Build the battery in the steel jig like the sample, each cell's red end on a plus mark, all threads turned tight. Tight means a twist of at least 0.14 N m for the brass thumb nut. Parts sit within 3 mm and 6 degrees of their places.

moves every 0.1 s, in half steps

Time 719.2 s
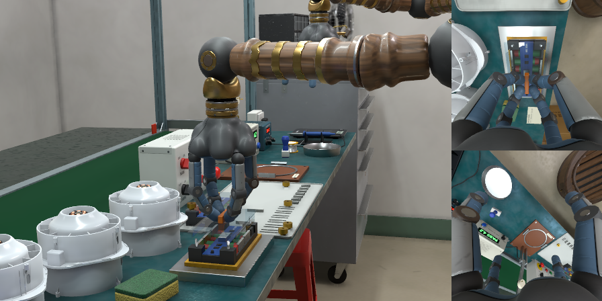C512 R572548744500600500468500405196t500390679i609500679m500609679r391500679e668489785 L495592529499600500589501546016t500518678i518500678m500482678r483501678e587519477

hold
hold
hold
L503504499
L503510499499500497500
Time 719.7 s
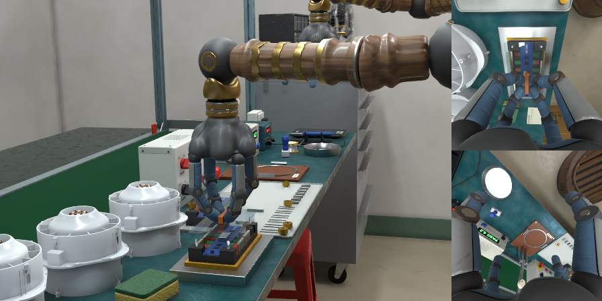C512 R573548744500600500468500405196t500390679i609500679m500609679r391500679e668489785 L495593529500600500589500546016t500518678i518500678m500482678r483501678e586520477

L502508501
hold
L501498498
hold
Li496503498r505496498
hold
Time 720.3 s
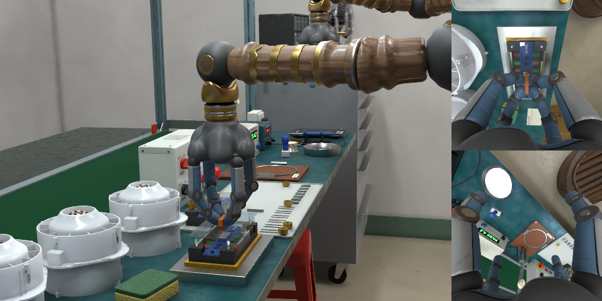C512 R573548744500600500468500405196t500390679i609500679m500609679r391500679e668489785 L495594529501600500589499546016t500518678i518500678m500482678r483501678e586520478

hold
L503500499
L503502499
L503504499
L502502501
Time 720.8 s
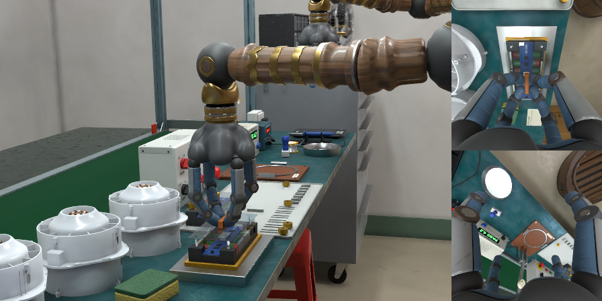C512 R573548744500600500468500405196t500390679i609500679m500609679r391500679e668489785 L495594529501600500589500546017t500518678i518500678m500482678r483501678e586520478

L502500501
L500500500
L501500498
L504500498
hold
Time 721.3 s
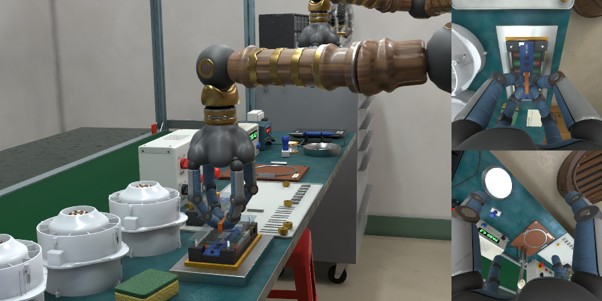C512 R573548744500600500468500405196t500390679i609500679m500609679r391500679e668489785 L495595529501600500589499546017t500518678i518500678m500482678r483501678e586521478

L504500500
L503500502
L501500503
L499500502
L500502500
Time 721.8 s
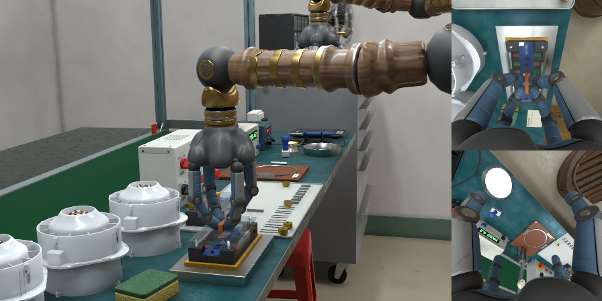C512 R573548744500600500468500405196t500390679i609500679m500609679r391500679e668489785 L495596529501600500589500546017t500518678i518500678m500482678r483501678e586521478

L503504499
L504506500
L504506500
L503506499
hold
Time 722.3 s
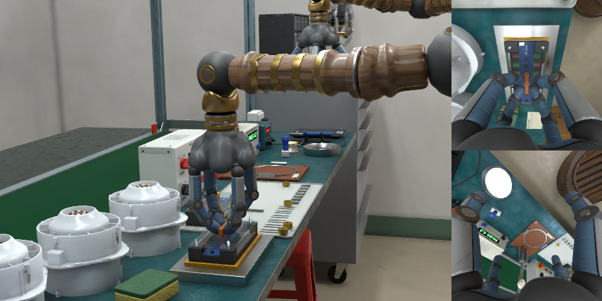C512 R573548744500600500468500405196t500390679i609500679m500609679r391500679e668489785 L495598529501600500589499546017t500518678i518500678m500482678r483501678e586523478

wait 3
Lt500497499i497503498m498504498r504497498
Lt500499500i499501500m499501500r501499500
Lt500501500i501500500m500499500r499500500
Li501500500m500499500r498500500
L502500501t500502500i502500500m499498500r498500500
Lt500503500i503501500m499497500r497499500
Lt500505500i505501500m499494500r493499500
Lt500506500i505500500r492499500
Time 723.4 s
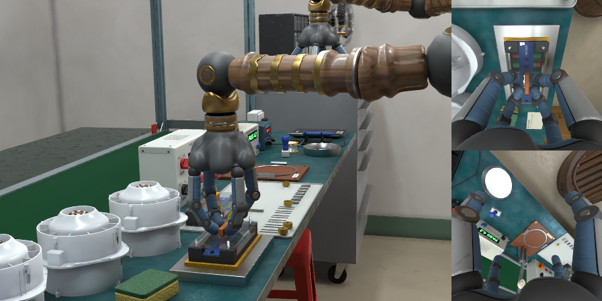C512 R573548744500600500468500405196t500390679i609500679m500609679r391500679e668489785 L495598529501600500589500546026t500523678i522500678m500477678r478501678e586523478

Lr493499501
Lt500504501i502500501m500498501r497499501
L503496499t500502501
L503484499t500499500i499500500m500501500r501500500
L504472505t500499500i501500500m500499500r501500500e494484498
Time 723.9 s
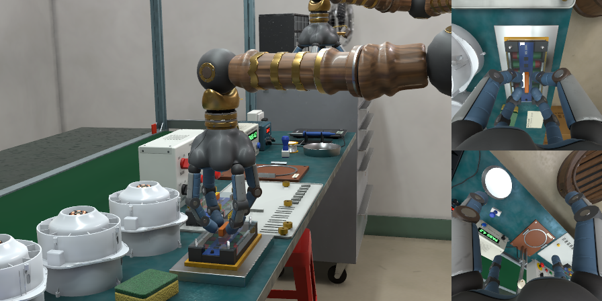C512 R572548744500600500468500405196t500390679i609500679m500609679r391500679e668489785 L495596529500600500589500546032t500527679i525500679m500475679r474500679e586522478

L514462530500502500500e490482501
L526462557500504500500i501500500m500499500e487488506
L536476577500506500500e485498512
L542492591500508500500e480508520
L543500596500508500500e477514526
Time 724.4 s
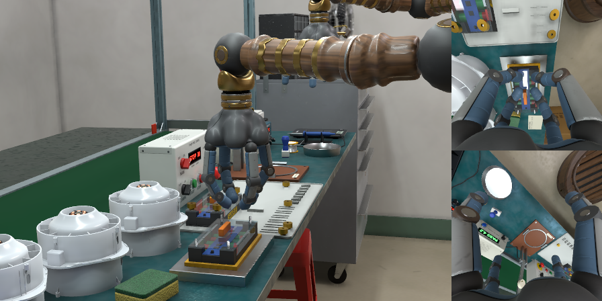C512 R573548744500600500468500405196t500390679i609500679m500609679r391500679e668489785 L503590548500600500591500542033t500526679i526500679m500474679r474500679e584520479

L545498594500508500500e475514529
L545498594501508498500e473514532
L546498595501508498500e468512536
L545500594501508498500e465512540
L545498594500508500500e465512544
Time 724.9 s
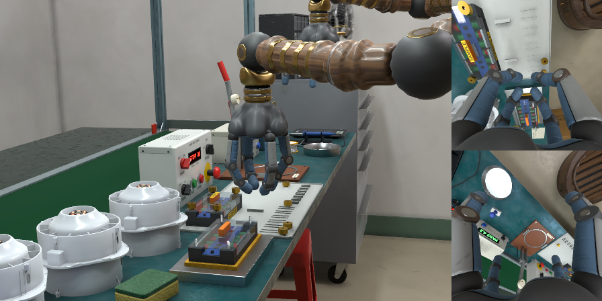C512 R573548744500600500468500405196t500390679i609500679m500609679r391500679e668489785 L515590575500600500594500535033t500526679i526500679m500474679r474500679e576523488

L545498594500508500500e465514549
L545498594503508499500e462512552
L545500594503508499500e462510556
L545500594500508500500e460510563
L544506592500506500500e463514566
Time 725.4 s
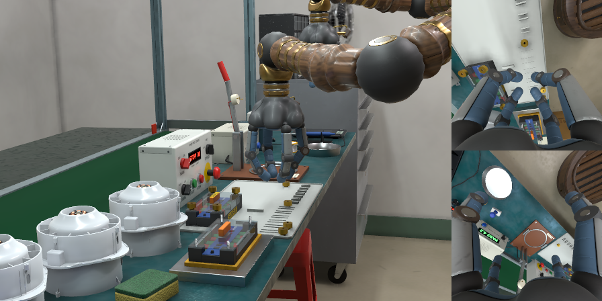C512 R573548744500600500468500405196t500390679i609500679m500609679r391500679e668489785 L527591601500600499596500528033t500526679i526500679m500474679r474500679e566526503

L542516588501506498500e468518565
L535536572503508499500e481526557
L525556551502508501500e492532542
L515558526e500530526
L505546508502502501500
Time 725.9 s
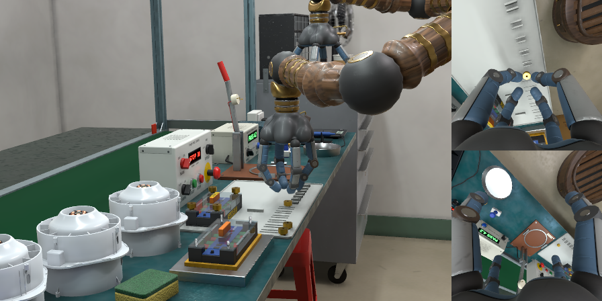C512 R573548744500600500468500405196t500390679i609500679m500609679r391500679e668489785 L534602616500600499597500523033t500526679i526500679m500474679r475500679e561533516

L503526502
L501508498
hold
L502500497
hold
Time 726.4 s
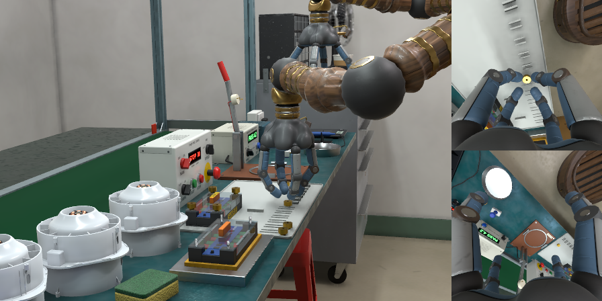C512 R573548744500600500468500405196t500390679i609500679m500609679r391500679e668489785 L534605617500600500598500522033t500526679i526500679m500474679r475500679e562535516

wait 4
L500498496
hold
hold
hold
L500510500
